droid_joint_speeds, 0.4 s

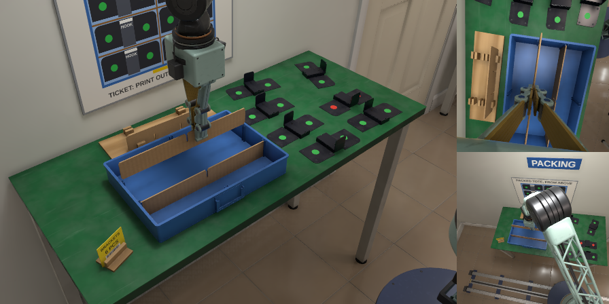R joints -38 45 106 0 29 130, 631 466 104, 0 0 -100, -100 3 0, 2. Torso joints 154. Camera -104 962 758, 60 -48 -63, -63 -78 -1

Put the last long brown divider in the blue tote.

[0.00, 0.04, 0.01, 0.00, -0.04, 0.00, 1.00, 0.000]
